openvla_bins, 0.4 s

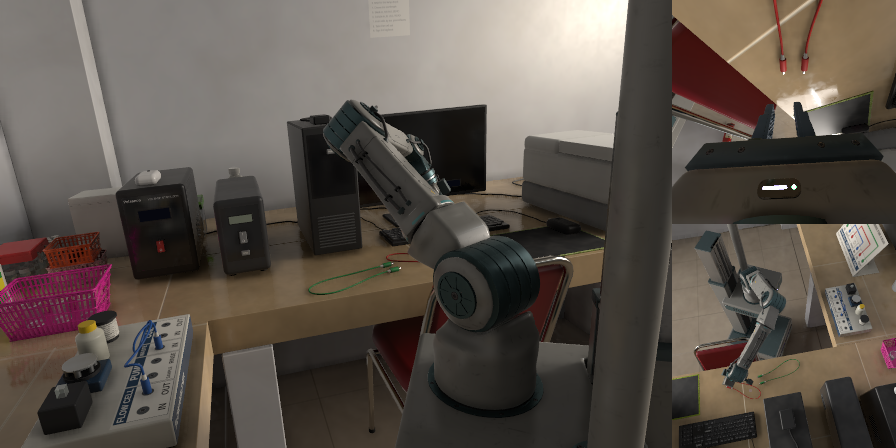R 302 -1 1219, 53 84 11, 24 -27 93, 27. Base. Camera 486, -8 -95 -29

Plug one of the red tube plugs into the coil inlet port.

131 128 131 129 129 127 63 128 128 128
